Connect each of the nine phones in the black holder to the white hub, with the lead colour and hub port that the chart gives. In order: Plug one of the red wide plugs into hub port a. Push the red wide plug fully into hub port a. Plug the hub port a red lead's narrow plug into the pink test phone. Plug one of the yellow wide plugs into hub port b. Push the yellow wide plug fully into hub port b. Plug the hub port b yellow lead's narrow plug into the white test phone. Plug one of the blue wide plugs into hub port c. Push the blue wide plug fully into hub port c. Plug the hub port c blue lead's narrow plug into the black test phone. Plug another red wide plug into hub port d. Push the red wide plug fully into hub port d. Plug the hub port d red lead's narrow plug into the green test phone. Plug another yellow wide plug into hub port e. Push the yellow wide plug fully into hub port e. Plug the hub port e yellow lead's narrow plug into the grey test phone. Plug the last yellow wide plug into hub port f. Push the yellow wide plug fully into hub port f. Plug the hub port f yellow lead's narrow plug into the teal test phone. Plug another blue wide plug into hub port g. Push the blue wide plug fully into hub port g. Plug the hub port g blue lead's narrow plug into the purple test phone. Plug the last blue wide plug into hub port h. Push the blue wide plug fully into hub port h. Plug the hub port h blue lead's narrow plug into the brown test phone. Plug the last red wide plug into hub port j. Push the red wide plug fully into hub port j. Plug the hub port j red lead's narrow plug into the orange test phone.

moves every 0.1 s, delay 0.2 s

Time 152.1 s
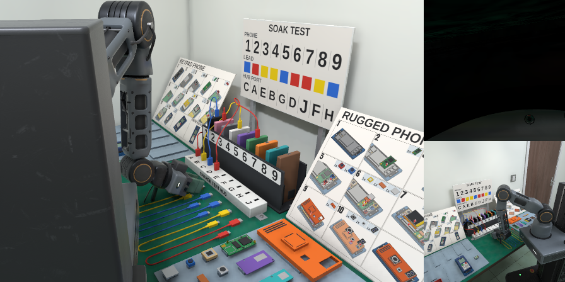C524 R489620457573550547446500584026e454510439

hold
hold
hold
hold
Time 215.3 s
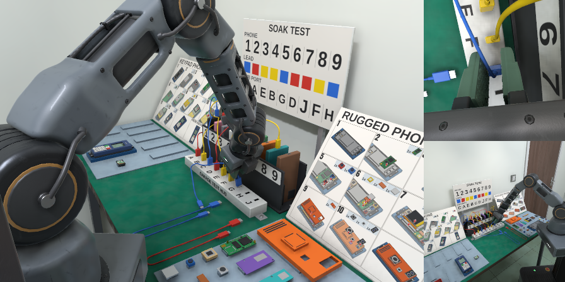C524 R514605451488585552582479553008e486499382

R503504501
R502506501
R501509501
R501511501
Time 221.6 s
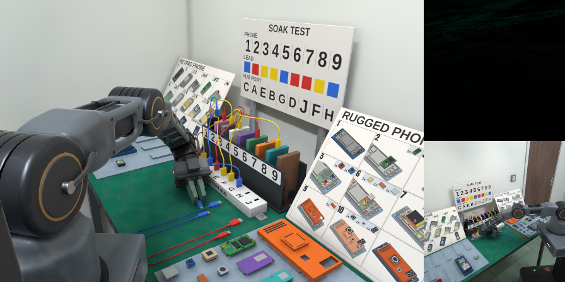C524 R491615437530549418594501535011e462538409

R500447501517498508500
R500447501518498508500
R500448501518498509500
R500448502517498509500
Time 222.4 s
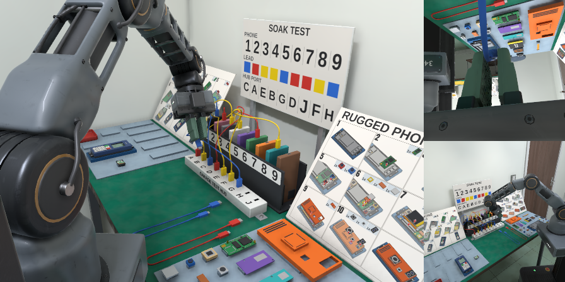C524 R491569438516589456591504542011e462490386

R514467514518498508500
R518472517518498508500
R522479521517498508500
R526484524518498508500
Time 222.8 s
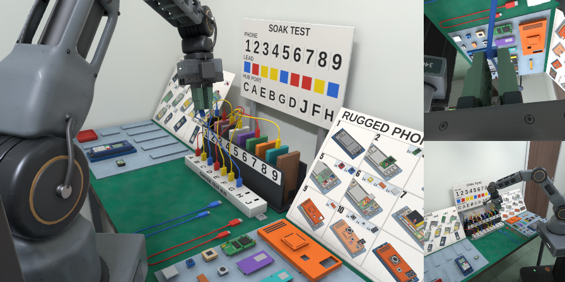C524 R497554444505598481588504547011e464483377

R531491528518497509500
R534496531518497509500
R535501531518498508500
R534504529518498508500
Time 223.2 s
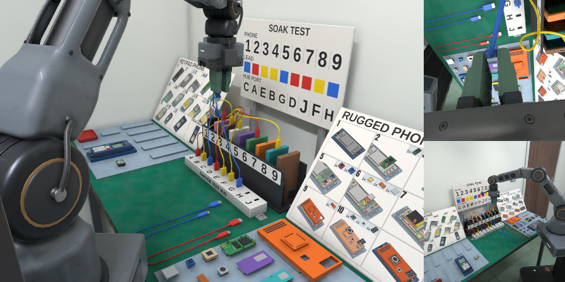C524 R507550453494600503586504551011e472487379

R530507526518498508500
R527513525516498507500
R523525524511499505500
R518538522
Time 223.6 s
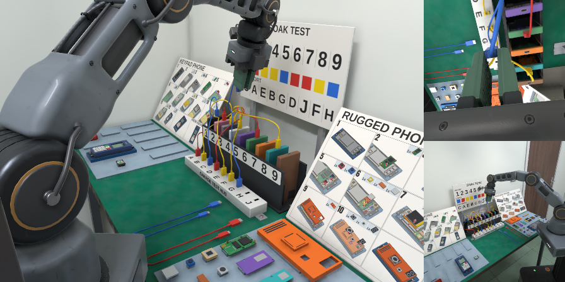C524 R520551465482594527584501554011e482497383

R510549516
R502553508
R498546502
R498534500
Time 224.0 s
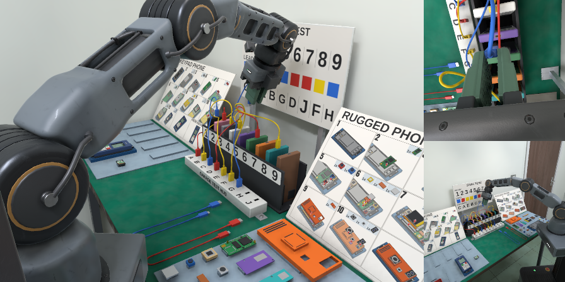C524 R527567473478592533584500554011e488510389

R499518500
hold
R500501500
hold
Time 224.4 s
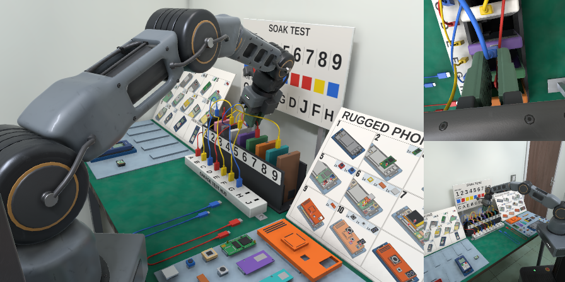C524 R526579474478592533584500554011e488513390

hold
hold
R500503500
R499507501
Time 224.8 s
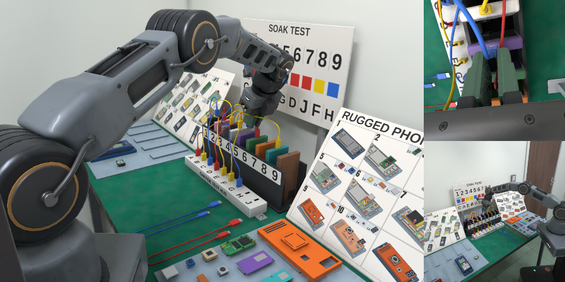C524 R526579474479592533584500554011e488513390

R499508501
R500506500
R500506499
R500507499
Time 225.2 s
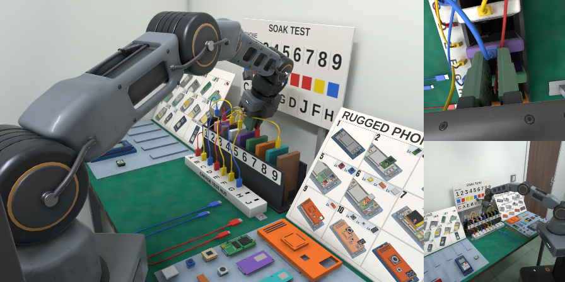C524 R526582474479592533584500554011e489514391

R498507499
R498508498
R500509499
R502511500
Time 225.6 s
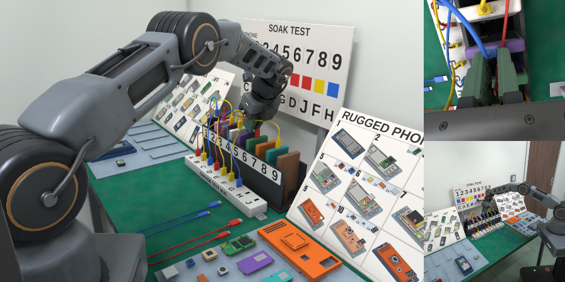C524 R526583474479591535584499554011e489513391

R502512500
R500512499
R499512498
hold
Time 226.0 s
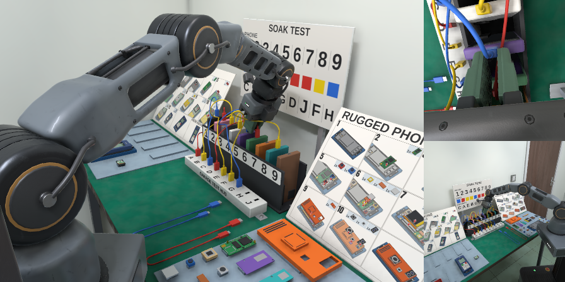C524 R526584474478591535584499554011e489515391

R499509499
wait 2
R500506499
R500503500
R500500500
R500498500
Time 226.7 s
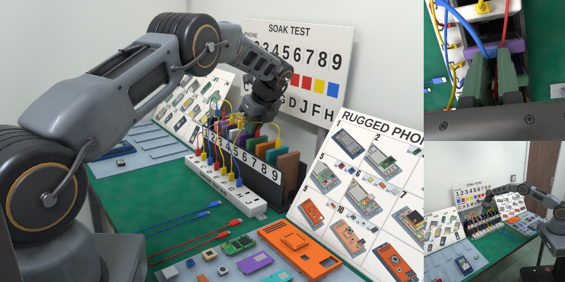C524 R526584474478591534584500554011e489515391

R500497499
hold
hold
R500503500
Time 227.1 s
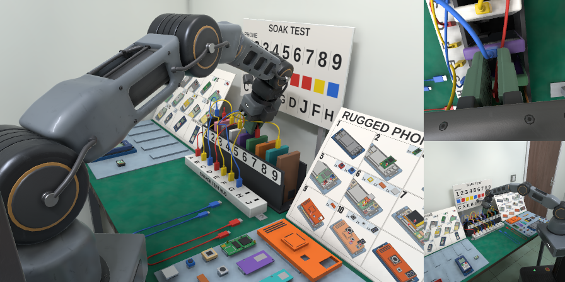C524 R526584474479592533584500554011e489515391

R500509500
R500510500
hold
hold
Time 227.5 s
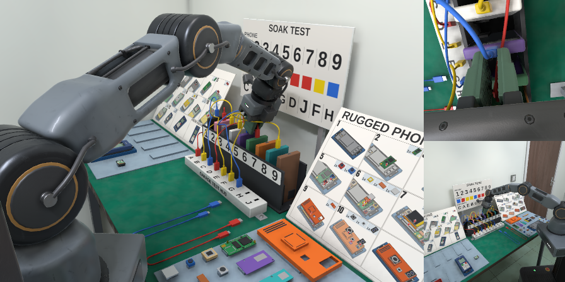C524 R526584474478591534584499554011e489515391

R500506500
R500503500498500499510
R500502499498500499509
hold
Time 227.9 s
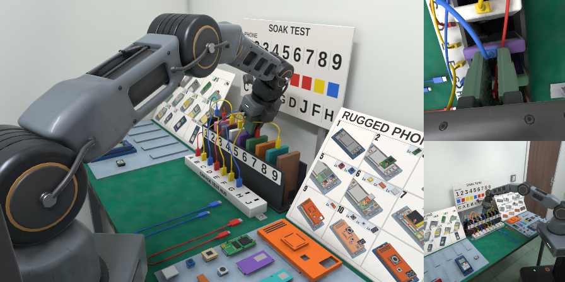C524 R526584474479592533584500554011e489515391

hold
R500501500500500500500
hold
R501498500
R502488498
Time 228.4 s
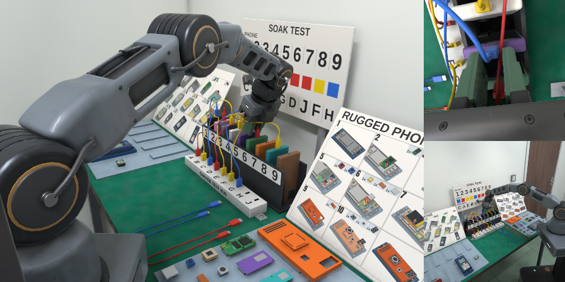C524 R526585473479592533584500554020e489515391

R503478495500500500518
R503471493
R502468493
R500460491
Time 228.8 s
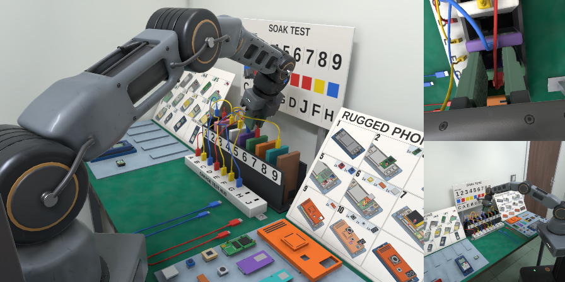C524 R527577472479592533584500554020e489511389

R498452487499499499500
R495455485498497494500
R494465486497494488500
R492473487496492485500
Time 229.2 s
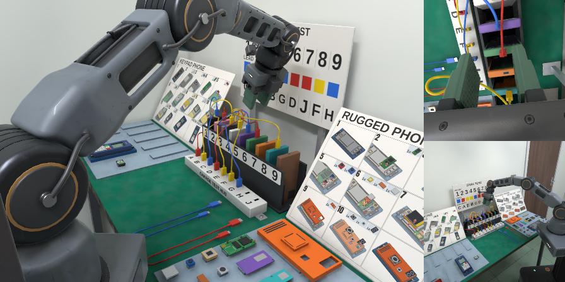C524 R526557466484594531582496557038e485500384

R491477486495491483500
R489480485495491483500
R487483484495491483500
R484486483495491483500
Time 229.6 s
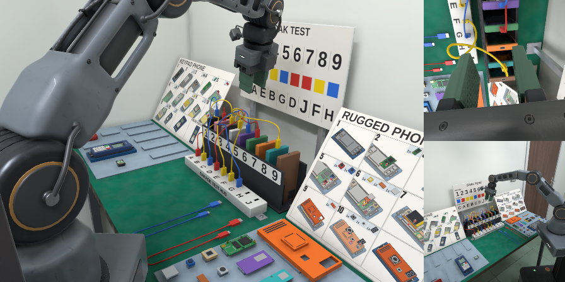C524 R523549461501597525573482566038e476489378

R482490482494491483500
R479493481494491483500
R478496481494490484500
R478499481494490484500
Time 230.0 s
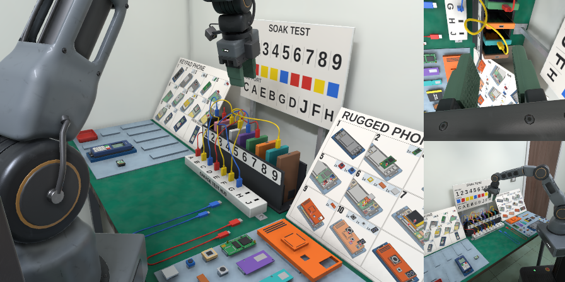C524 R515544452525595519555470578038e466479370

R479502481494491484500
R480506483494491484500
R482509484494490484500
R484514485494489484500
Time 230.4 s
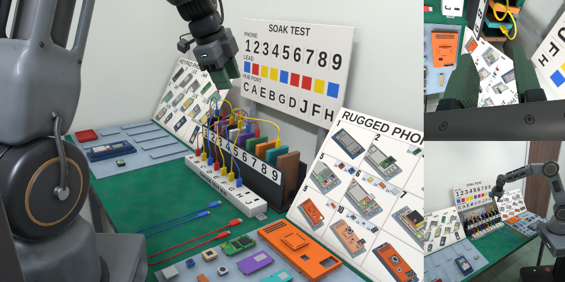C524 R506545444544588517535466587038e457473362

R487518486494490484500
R489522488493490485500
R492527491493489485500
R495533492493488485500
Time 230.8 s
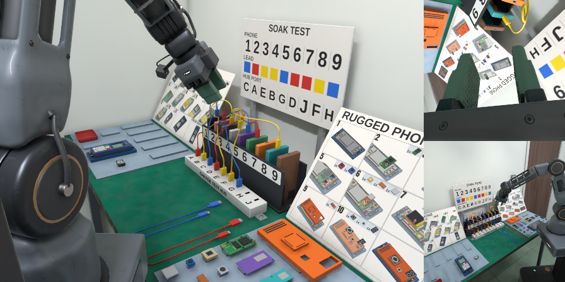C524 R501552439559579517516467593038e453471359

R497539494494488486500
R500544496494488486500
R503547498494487486500
R504548499494486486500
